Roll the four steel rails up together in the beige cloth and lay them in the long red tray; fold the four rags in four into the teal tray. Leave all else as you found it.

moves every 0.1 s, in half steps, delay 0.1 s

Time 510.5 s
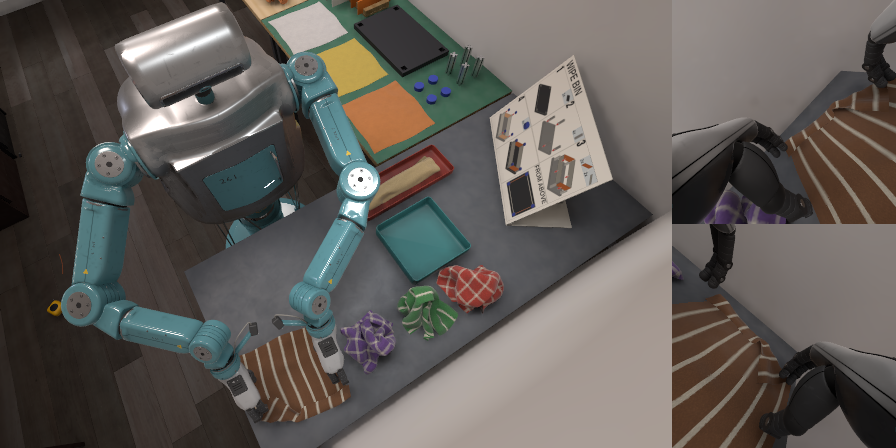C564 R441745256503600495544495410054t515512625i521581626m504581626e358693301 L486740274501600499456502590072t515497625i521410626m504410625e502681364

R495514497t500504500i500495500m500495500 L496526483500500500500
R495514497t500504500 L497526486
R497514498i500497500 L498522492
R498514499t500510499i500493499m500496499 L499516497
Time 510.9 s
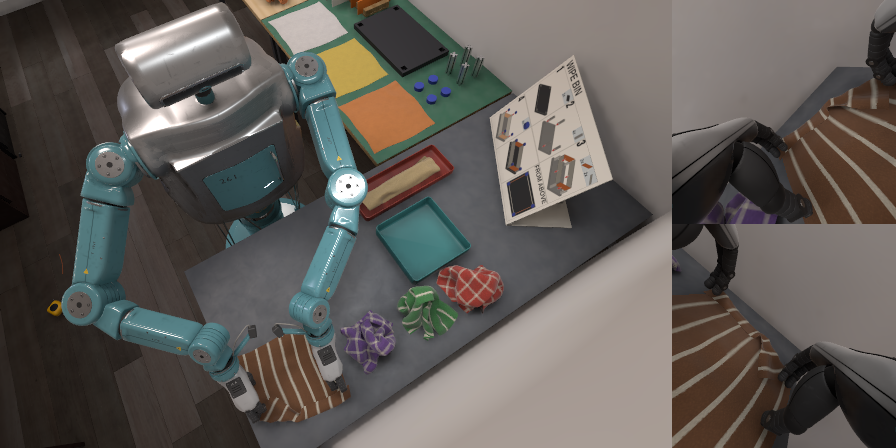C564 R440748256503600495544495410044t515517625i521576626m504576626e358694302 L486746271501600499456501590072t515497625i521410626m504410625e496683363

R502514501t500502500i500498500m500499500 L500514500
R501512503t500499500i500501500m500501500 L500512500
R500506500 L500508500
Rt500496500m500501500
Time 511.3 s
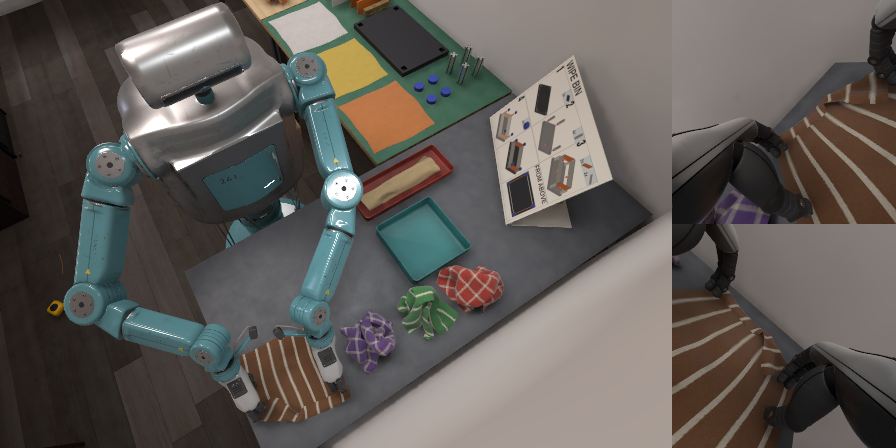C564 R440750256503600495544494410038t515521624i521574625m504575625e358695302 L486748271501600499456501590072t515497625i521410626m504410625e495685363

Rt500496500
Rt500495500
Rt500493501i500503500m500502500
R498506499t501492501 L501502498
R500506496501500503500t501492501i500503500m500503500 L501504498
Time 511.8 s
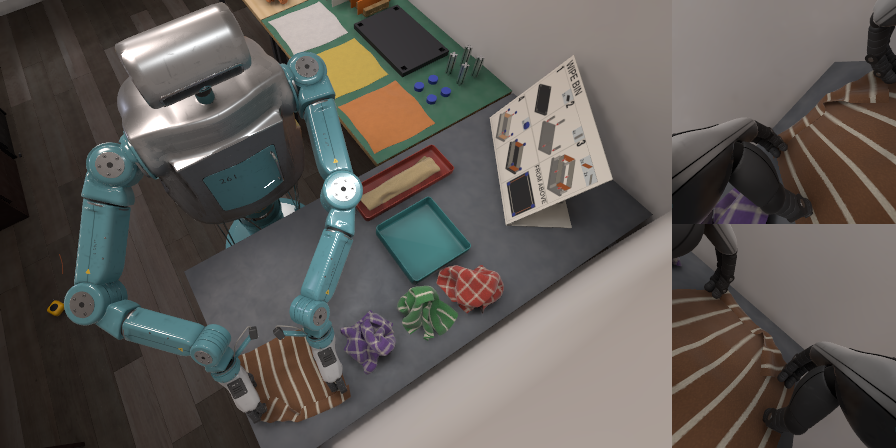C564 R440750255503600496544495410043t515518624i521576625m504576625e358695302 L486749271501600499456501590072t515497625i521410626m504410625e495685363

R500508496t501491500i500503500m500504500
R502508497502500501500t500492500m500503500 L500504500
R502508497t500490500i500505500m500504500 L500506500
R500508496502500501500i500503500 L500506500
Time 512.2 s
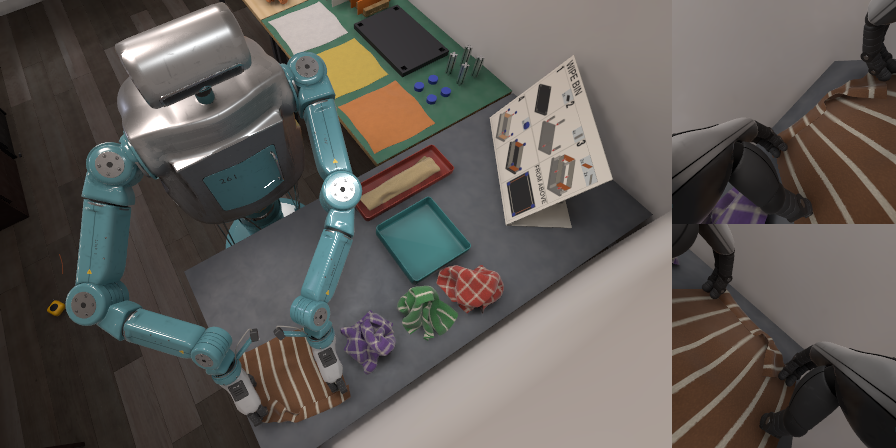C564 R441750254502600497544496410055t515511624i521580625m504581625e360694302 L486750271501600499456501590072t515497625i521410626m504410625e494685363

R500508496t501490500i500505500m500505500 L500506500
R500508496502500501500t500492499 L500506500
R502508497t500491499i500505500m500505500
R501508494t500493499i500505500m500505500 L500506500
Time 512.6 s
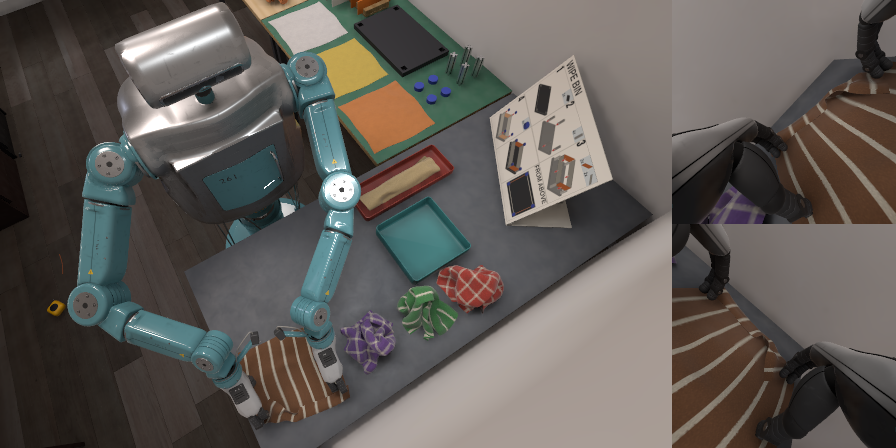C564 R441750253501600498544498410067t515503624i521585625m504585625e361694301 L486750271501600499456501590072t515497625i521410626m504410625e493685363

R501506494502500501500t500492499i500507500m500507500 L500508500t501500500
R501506494i500506500m500507500 L500510500
Rt500499500i500505500 Lm500499500
Rt500505501m500504500
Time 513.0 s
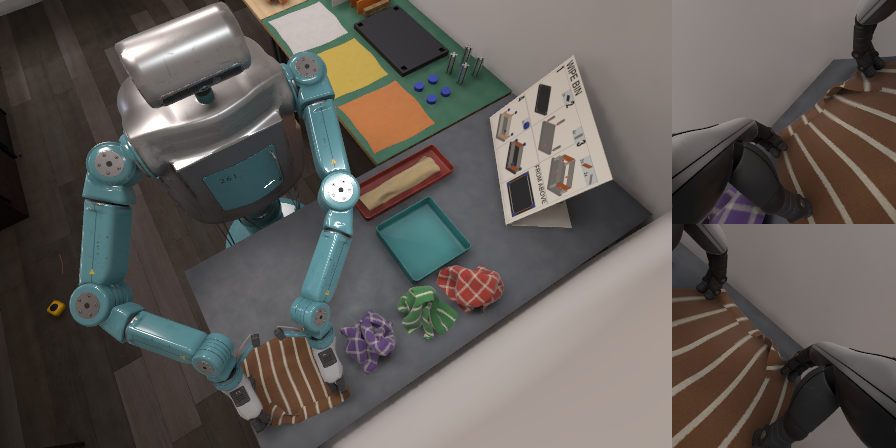C564 R442750252501600499544498410080t515496623i521592626m504591625e362694301 L486750271501600499456501590072t515497625i521410626m504410625e493685363

R500506500t500508502i500498500m500498500
Rt500512501i500493500m500495500
Rt501517501i500489500m500493500
Rt501516500i500490500m500494500
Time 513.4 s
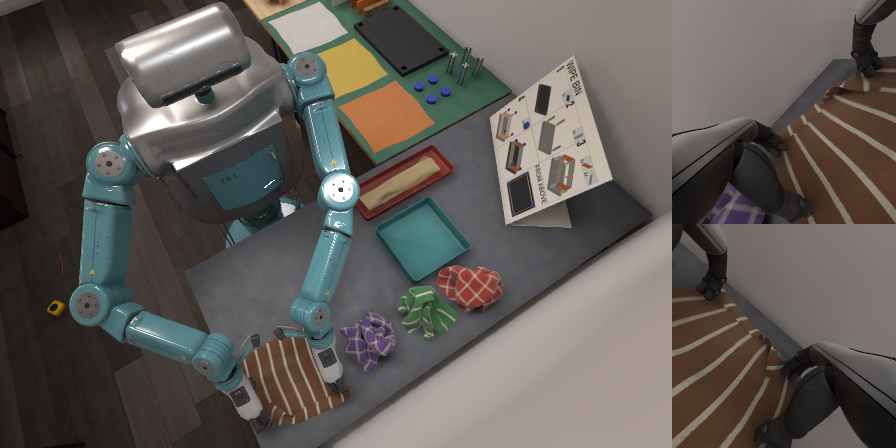C564 R442750252501600499544499410067t515505625i521587626m504587625e362694301 L486750271501600499456501590072t515497625i521410626m504410625e493685363

Rt501511500m500495500
Ri500495500m500495500 Lt502499500
Rm500495500
Rt500502500m500495500
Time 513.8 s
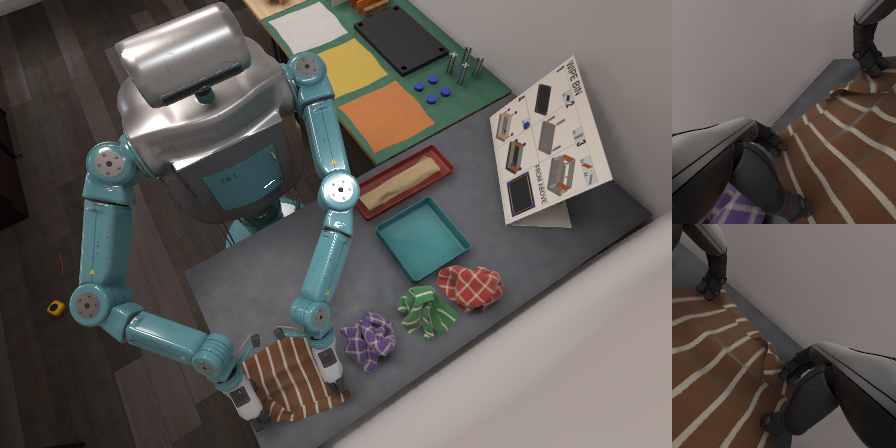C564 R442750252501600499544499410053t515514625i521581626m504582625e362694301 L486750271501600499456501590072t515497624i521410626m504410625e493685363

hold
Ri500498500m500497500 Lt502499500
hold
Rt500501500 Lm501499501
Ri500498500 Lt502499500
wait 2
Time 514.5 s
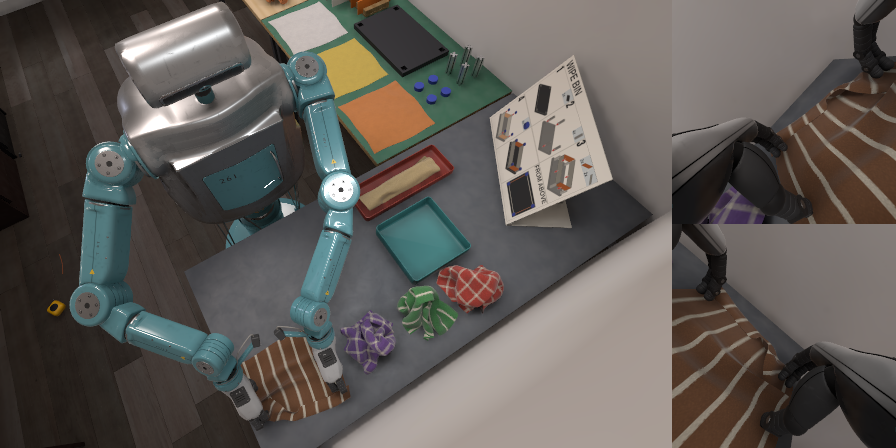C564 R442750252501600499544499410049t515514625i521578626m504577625e362694301 L486750271501600499456502590072t515497624i521410626m505410625e493685363

Rm500499500 Lm500499500
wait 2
Rt500503500i500498500 Lt501497500
Rt500507499i500495499m500498500 Lt500492501i500503500m500502500
Rt501511499i500492499m500497500 Lt501484500i500508500m500505500
Rt501515497i500490498m500495499 Lt501475499i499514500m500509500
Rt501512498i500492499m500495499 Lt502472497i499516499m500510499
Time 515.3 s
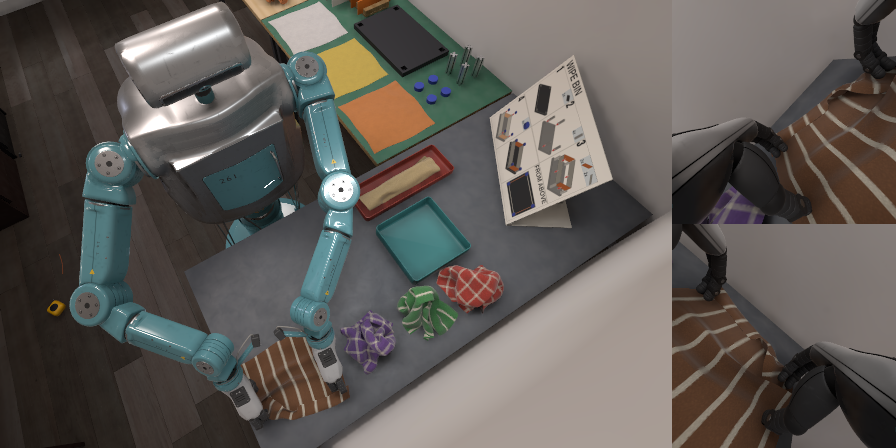C564 R442750252501600499544499410041t515518624i521574625m504574625e362694301 L485750271501600499456501590067t515494624i521413626m504411625e493685363

Rt500506499 Lt502476496i500515498m500511499
Rt500499501i500499501m500500501 Lt501489498i500511498m500510499
Rt499494502i500503501m500503501 Lt500498500i500506499m500508500
Rt499492502i500505501m500504501 Lt499506501i500500501m500502500
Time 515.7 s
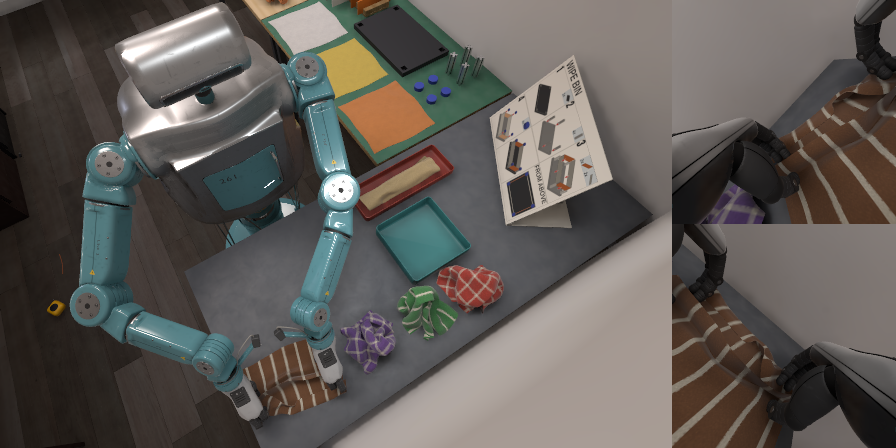C564 R442750252501600499544498410026t516528623i521568624m505570624e362694301 L486751271501600498456502590022t517465621i521431624m505425624e493686363

R500506500500500500500 Lt499511502i500496501m500499501
Rt499494501i500504501 Lt499517502i501490501m500494501
Rm500499501 Lt499512502i501493501m500498501
Lt499513502i501493501m499497501
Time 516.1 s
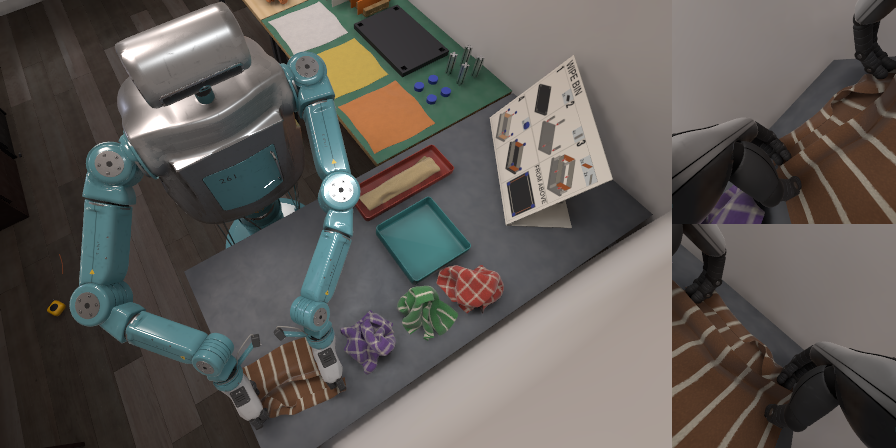C564 R442750252502600498544498410034t515523624i521572625m504573625e362694301 L486750271501600498456502590035t515475623i521426625m504424625e493686363

Rt500498500i500499500m500498500 Lt500508502i500499501m499501501
Rt500503500i500498500 Lt500507502
Rt501508499i500495499m500498499 Lt500501501i500502500m500503500
Rt501514498i500492499m500497499 Lt501496499i500503499
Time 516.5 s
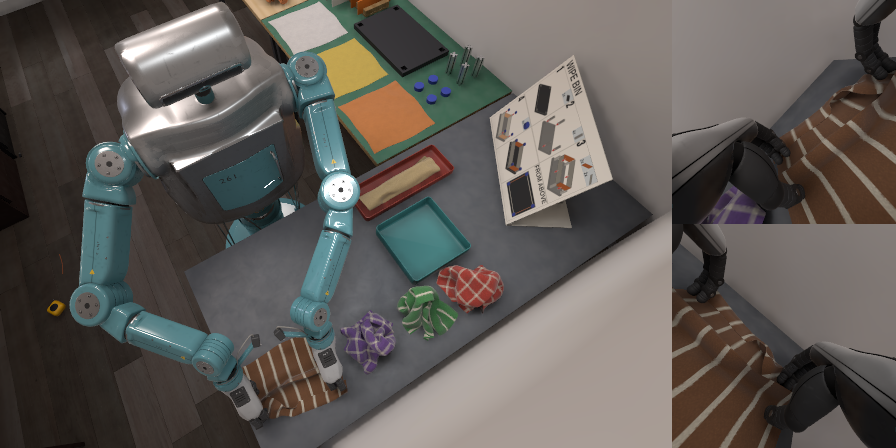C564 R442750252502600498544498410034t515522624i521572625m504572625e362694301 L485750271501600499456502590043t514481625i521423626m504424626e493685363

R498508499499500502500t502517496i500489498m500495499 Lt502486497i500509498m501505498
Ri500491498m500495499 L502512501497500501500t502477494i499514497m501507498
Rt500506499 Lt503475493i499515497m500508498
Rt499499501i500499500 Lt502481495i499512498m500507499
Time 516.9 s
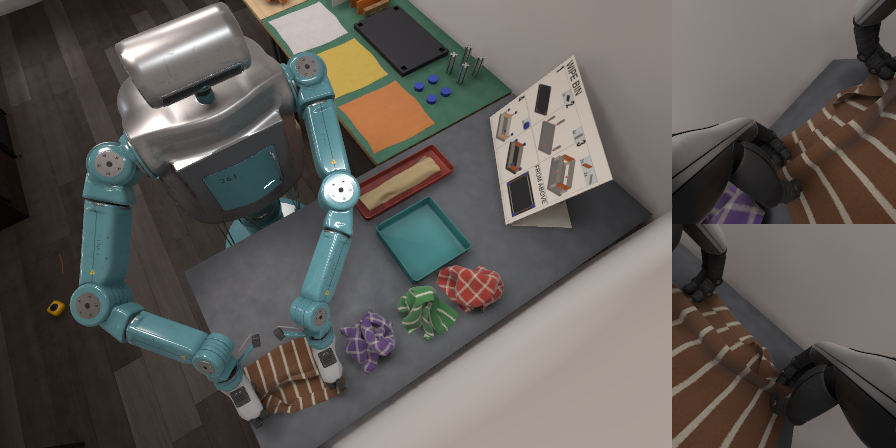C564 R442751252501600498544497410011t517539621i521562624m505567624e362694301 L485751271501600498456502590024t515470622i521432624m504429624e493686363

Rt499495502i500501501m500500501 Lt501490498i500508499m500506500
Rt499495502i500502501 L499504502t500499501i500503500
Rt499495502i500502501 Lt500502502i500502500m500502501
Lt499505502i500501500
